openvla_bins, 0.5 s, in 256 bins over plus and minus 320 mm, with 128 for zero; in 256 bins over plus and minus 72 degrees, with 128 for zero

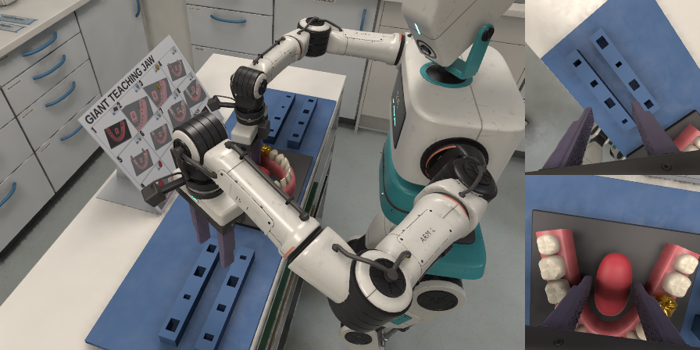R -29 -15 1056, 0 71 71, 32 -67 67, 65. L -87 133 750, 0 71 70, -67 -52 52, 60. Base. Camera 799, 0 -71 -70

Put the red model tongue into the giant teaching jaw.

128 102 103 128 128 128 237 128 128 128 128 128 128 119 128 128 128
